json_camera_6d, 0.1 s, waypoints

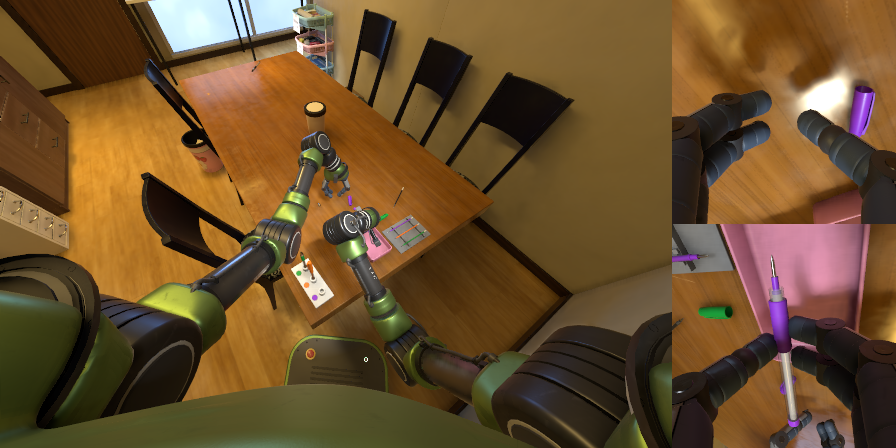R 106 7 788, 15 15 98, -85 53 5, 5, tips 0 -12 145, 12 10 146, -12 10 146. L -4 -125 909, -4 55 84, 100 8 0, 17, tips 0 18 145, 12 -17 147, -12 -16 147. Base. Camera 741, 0 -54 -84
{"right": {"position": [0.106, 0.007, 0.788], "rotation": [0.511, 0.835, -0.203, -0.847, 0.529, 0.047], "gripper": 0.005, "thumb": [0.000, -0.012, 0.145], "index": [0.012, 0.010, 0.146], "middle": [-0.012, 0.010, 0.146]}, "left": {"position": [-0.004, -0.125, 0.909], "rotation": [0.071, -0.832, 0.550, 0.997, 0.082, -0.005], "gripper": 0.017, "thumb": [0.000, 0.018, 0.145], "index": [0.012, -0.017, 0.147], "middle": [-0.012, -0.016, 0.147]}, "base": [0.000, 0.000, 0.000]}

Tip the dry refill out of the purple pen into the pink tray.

{"right": {"position": [0.108, 0.009, 0.787], "rotation": [0.484, 0.873, -0.063, -0.872, 0.487, 0.054], "gripper": 0.000, "thumb": [0.000, 0.003, 0.138], "index": [0.012, -0.002, 0.141], "middle": [-0.012, -0.003, 0.140]}, "left": {"position": [-0.003, -0.125, 0.909], "rotation": [0.068, -0.833, 0.549, 0.997, 0.075, -0.009], "gripper": 0.018, "thumb": [0.000, 0.018, 0.145], "index": [0.012, -0.017, 0.147], "middle": [-0.012, -0.016, 0.147]}, "base": [0.000, 0.000, 0.000]}
